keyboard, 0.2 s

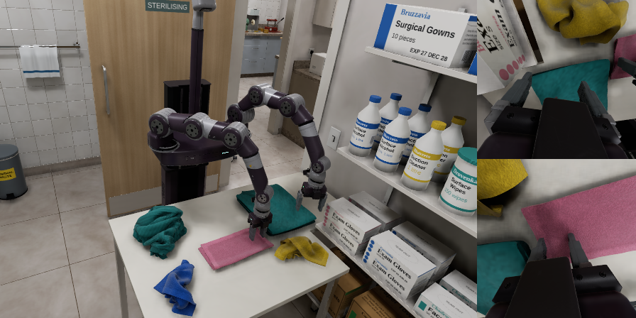R 186 986 1102, -1 100 0, -87 -1 -48, 45. L 407 865 1175, -1 100 1, -100 -1 -10, 94. Base. Camera 1815, 5 48 87, 99 -10 0

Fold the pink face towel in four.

R> f6 s1
